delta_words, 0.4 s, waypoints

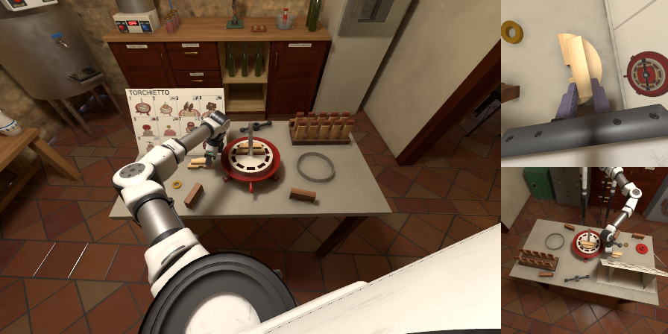R -192 655 576, -35 94 -1, -1 1 100, 23. Base. Camera 692, 0 77 63, 100 0 0

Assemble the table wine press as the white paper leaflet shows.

R right 1 up 46 near 19 cw 27 close 23
